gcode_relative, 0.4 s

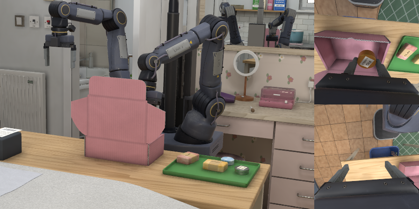R 275 -386 280, 0 0 -100, 0 100 0, 110. L 463 59 119, 26 0 -97, 0 100 0, 55. Base. Camera 2134 716 567, -92 -33 -21, -34 94 3

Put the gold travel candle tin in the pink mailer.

T2 G91 G1 X-5.3 Y1.6 Z-44.3 A-0.4 B0.1 C0.6 S51.0
